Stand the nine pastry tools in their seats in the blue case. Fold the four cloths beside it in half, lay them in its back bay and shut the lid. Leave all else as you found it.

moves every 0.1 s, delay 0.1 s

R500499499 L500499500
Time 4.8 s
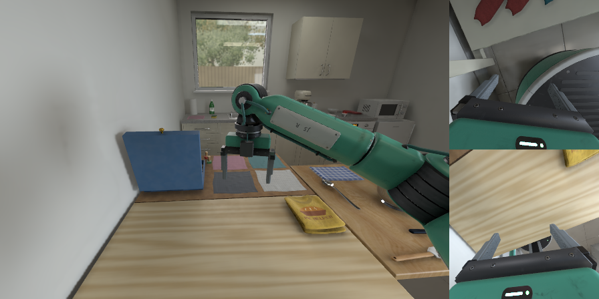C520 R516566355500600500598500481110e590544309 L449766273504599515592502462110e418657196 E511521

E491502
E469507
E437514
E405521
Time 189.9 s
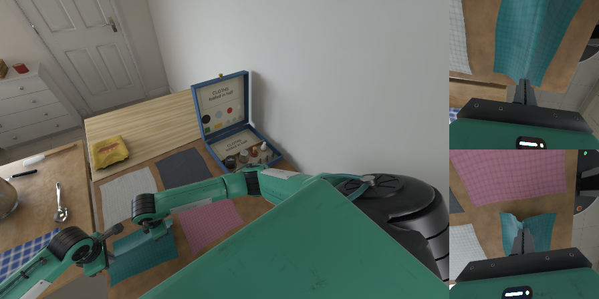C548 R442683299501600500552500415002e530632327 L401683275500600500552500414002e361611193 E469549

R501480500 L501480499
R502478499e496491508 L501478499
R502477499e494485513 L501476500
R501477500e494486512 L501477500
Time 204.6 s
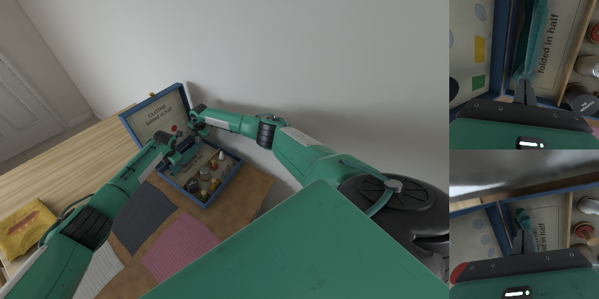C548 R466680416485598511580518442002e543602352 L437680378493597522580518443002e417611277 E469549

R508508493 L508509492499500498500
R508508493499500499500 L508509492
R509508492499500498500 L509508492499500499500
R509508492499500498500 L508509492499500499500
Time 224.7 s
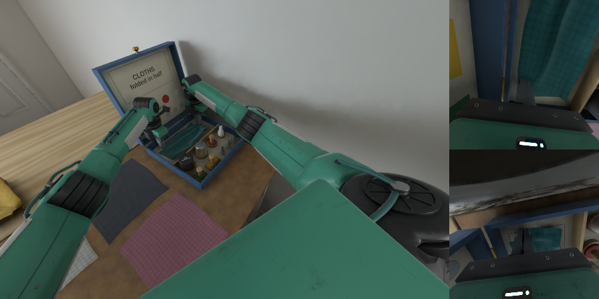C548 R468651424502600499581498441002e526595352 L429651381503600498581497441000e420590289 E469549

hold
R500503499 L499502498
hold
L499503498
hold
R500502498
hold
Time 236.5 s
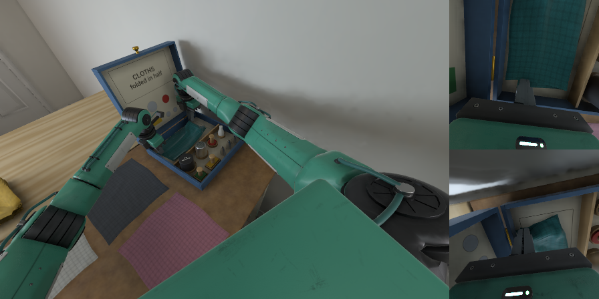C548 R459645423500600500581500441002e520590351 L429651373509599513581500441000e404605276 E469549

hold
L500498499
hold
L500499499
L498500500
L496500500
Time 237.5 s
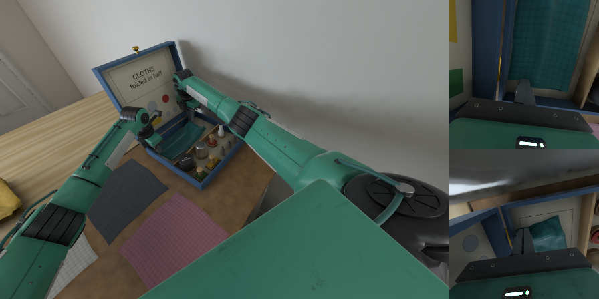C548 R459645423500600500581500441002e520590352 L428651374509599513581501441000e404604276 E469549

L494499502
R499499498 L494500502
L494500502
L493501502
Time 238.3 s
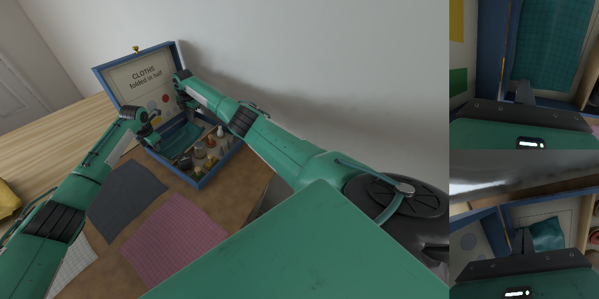C548 R459645423500600500581500441002e519590352 L425650376507599514581503441000e404602277 E469549

R499500498 L502496495
R499502498 L508490492
R499502497 L511485492
R500502496 L511483494
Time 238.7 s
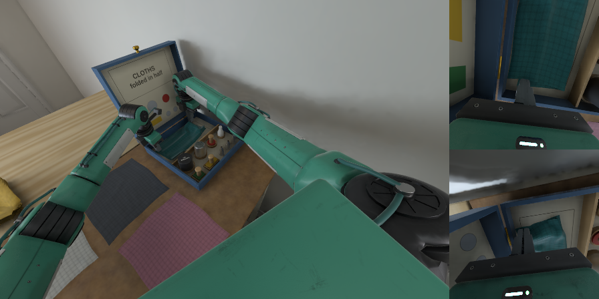C548 R459646423500600500581500441002e520590351 L428648374508599513581501441000e404603276 E469549

R500502496 L510482495
R500503497 L510483496
R500502497 L511486496498500501500
R501502497 L513490495496500503500
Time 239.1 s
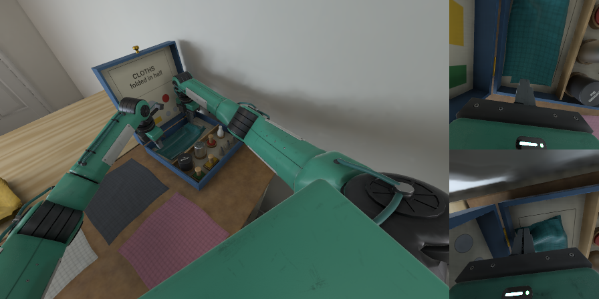C548 R458648422500600500581500441002e519591351 L432641373508599512581501441000e404602277 E469549

R501502497 L514491495495500504500
R501502497 L514491495494500504500
R500502497 L513492495494500504500
R500502497 L513492495495500504500
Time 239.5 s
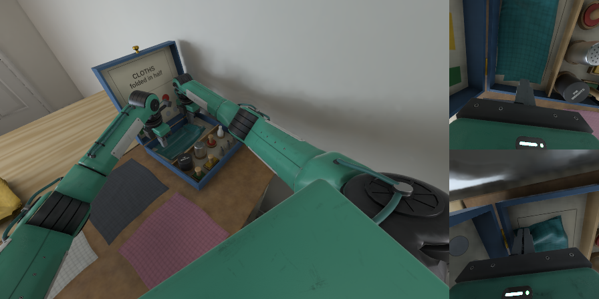C548 R458650422500600500581500441002e520592351 L439637371502600503581500441000e410597282 E469549

L508494496
R501499498 L502498498499500501500
hold
hold
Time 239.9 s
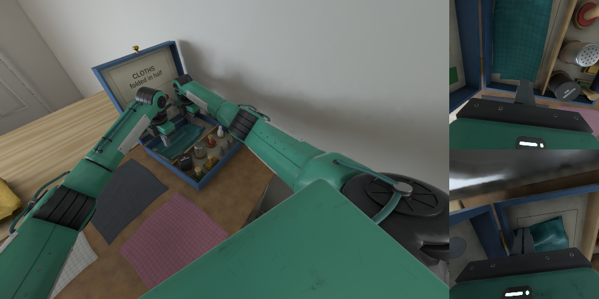C548 R459650421500600500581500441002e520592351 L441636371499600500581501441000e412596283 E469549

R500498498500500500518
hold
hold
hold
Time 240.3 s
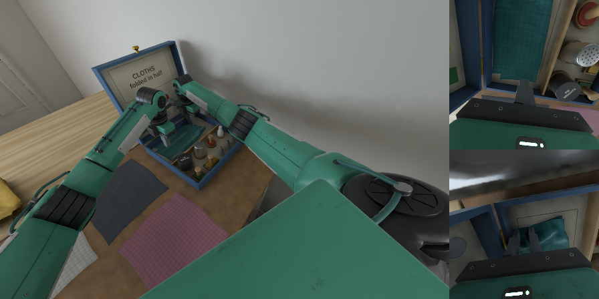C548 R459650421500600500581500441020e520592350 L441636371499600500581501441000e412596283 E469549

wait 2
R503490497500500500503
R506482496500500500506
R510480495
R512482495
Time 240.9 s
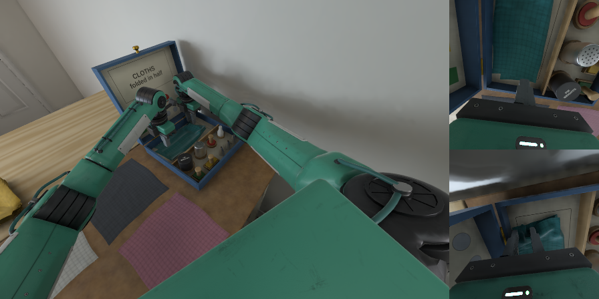C548 R460646421500600500581500441026e523592351 L441636371499600500581501441000e412596283 E469549

R513484495
R515485494500500500504e512505502
R516485494
R515486495
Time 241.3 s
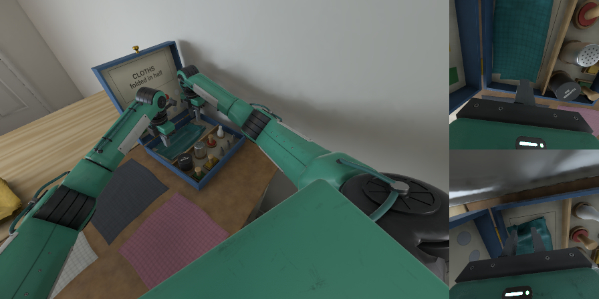C548 R467638419500600500581500441030e533595353 L441636371499600500581501441000e411596283 E469549

R510491497
hold
hold
R499499498
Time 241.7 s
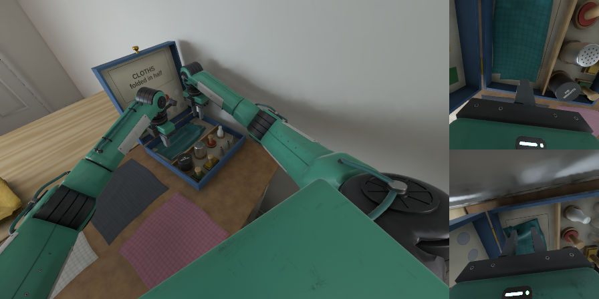C548 R470636418500600500581500441030e535596353 L441636371499600500581501441000e411596283 E469549

L499499498
L495502499503500502500
L490506500506500504500
L487508500506500505500
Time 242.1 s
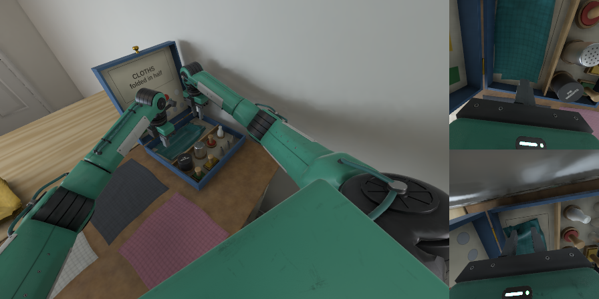C548 R469637418500600500581500441030e535596353 L438638371496600505581506441000e409598282 E469549

L487508500506500505500
L487507500507500506500
L487508500507500506500
L487510501506500504500
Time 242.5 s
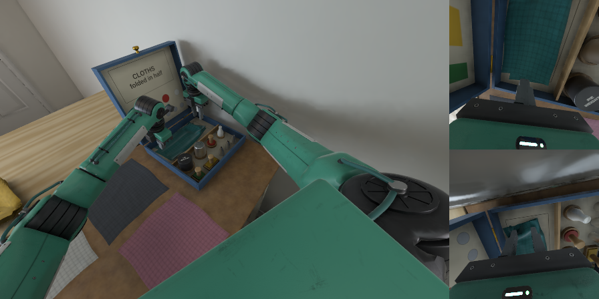C548 R469637418500600500581500441030e535596353 L434641371489598513580517442000e406600279 E469549

L487512501504500503500
L489515502502500502500
L491518502
L495512500
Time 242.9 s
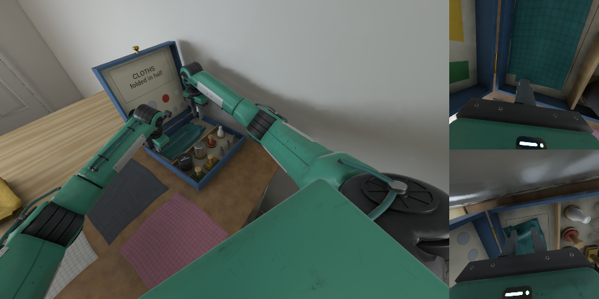C548 R470637418500600500581500441030e535596353 L428649373485597518579523443000e404603276 E469549

hold
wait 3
L500499499
L500500499
hold
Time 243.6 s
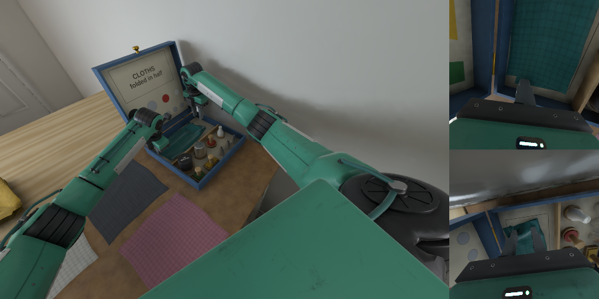C548 R470637418500600500581500441030e535596353 L428650373485597518579523443000e404604276 E469549

L500500499
L500500499
L499500499
L499500499
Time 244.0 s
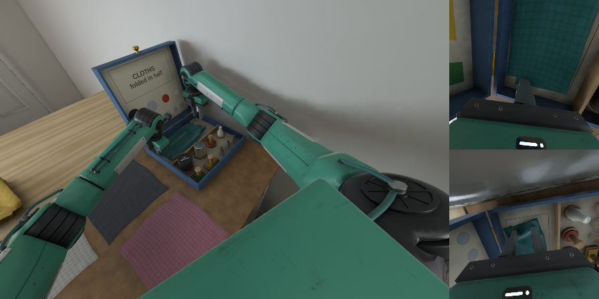C548 R470637418500600500581500441030e535596353 L428651373485597518579523443000e404604276 E469549

L499500499
L500501498
hold
hold
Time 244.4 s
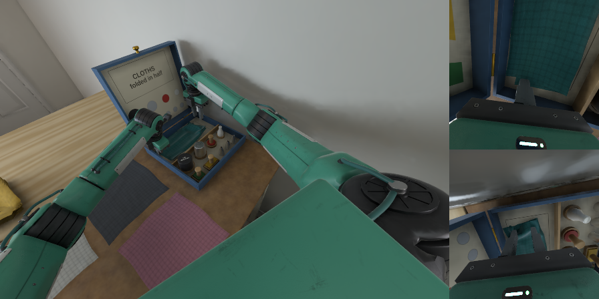C548 R469637418500600500581500441030e535596353 L428651373485597518579523443000e404604276 E469549

hold
L499500500
L498500501
L496500501
L496500501
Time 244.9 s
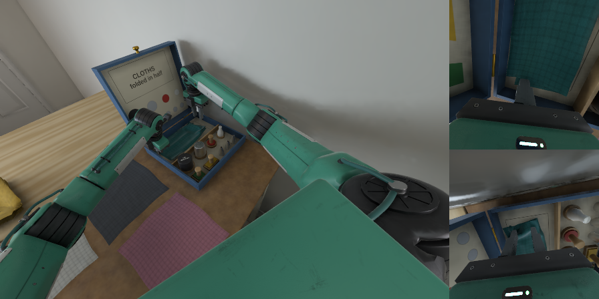C548 R469637418500600500581500441030e535596354 L427651374485597518579523443000e404604276 E469549

L496500501
L496500501
L496500502
L496500502
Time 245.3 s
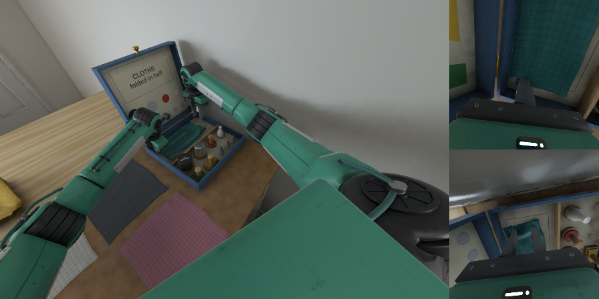C548 R469637418500600500581500441030e535596353 L426651375485597518579523443000e404603277 E469549

L496500501
L496500501
L496500501
L496500501
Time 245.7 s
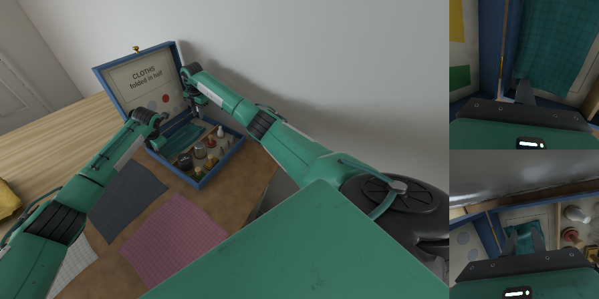C548 R469636418500600500581500441030e535596353 L424651376485597518579523443000e405603277 E469549

L497500501
hold
hold
hold
L500496499
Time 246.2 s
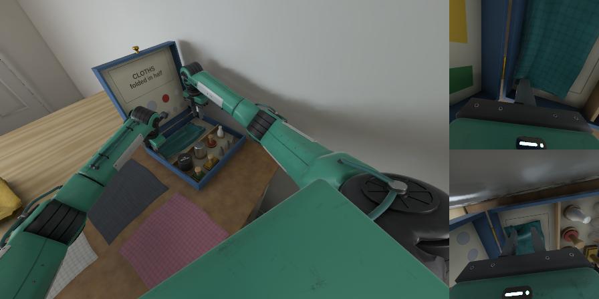C548 R469637418500600500581500441030e535596354 L423651376485597518579523443000e405602277 E469549

L500491498500500500507
L502485496
L504481494499500499510
L507481493497500498500
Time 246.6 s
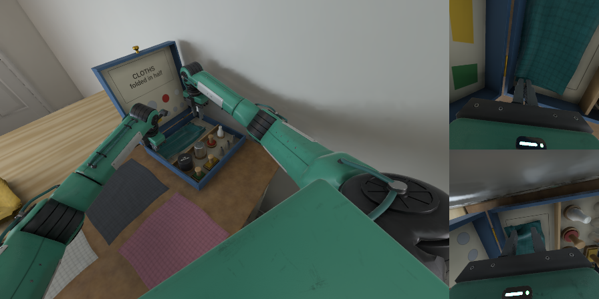C548 R470636418500600500581500441030e535596353 L425646375485597517579522443014e404601278 E469549

L508483491496500497510
L509483490495500497500
L508483490495500497508
L508485491496500497500
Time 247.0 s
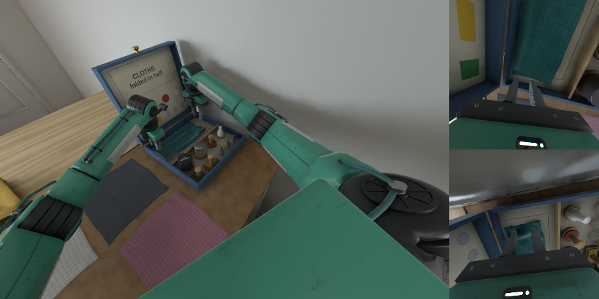C548 R470637418500600500581500441030e535596353 L428639372489599511580515441032e404599279 E469549

L507486491497500498504
L506489493497500499500
L504492495498500499500
hold
